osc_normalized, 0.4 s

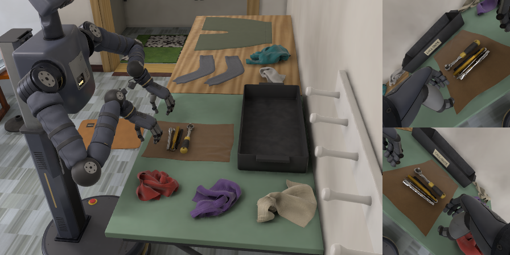R 376 -60 93, 0 0 -100, 98 18 0, 37, tips 15 21 124, 21 73 125, 4 73 125, -13 73 122, -28 75 109. L 378 170 77, 0 0 -100, -100 9 0, 36, tips 15 -22 124, 21 -73 125, 4 -74 125, -13 -75 122, -28 -77 109. Base. Camera 801 -1345 1019, -16 82 -55, 99 15 -6

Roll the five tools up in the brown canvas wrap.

[-0.028, 0.081, -0.097, 0.000, 0.000, 0.000, 0.34, 0.000, 0.000, 0.001, 0.000, -0.007, 0.001, 0.000, -0.006, 0.000, 0.000, 0.000, 0.000, 0.000, 0.000, 0.000, -0.025, 0.001, -0.077, 0.000, 0.000, -0.068, 0.24, 0.000, 0.007, 0.001, 0.000, 0.012, 0.001, 0.000, 0.007, 0.000, 0.000, 0.006, 0.000, 0.000, 0.010, 0.000, 0.000, 0.000, 0.000]
